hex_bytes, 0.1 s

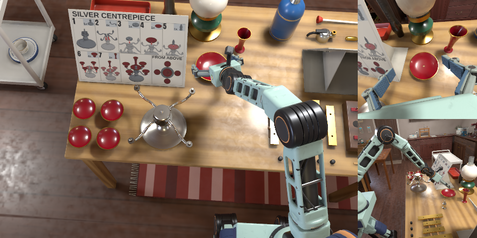R 132 1258 694, -20 72 67, 96 -1 29, 138. Base. Camera 1381, 0 94 35, 100 -1 0

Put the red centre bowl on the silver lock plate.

7A982888180B80F806000800800800
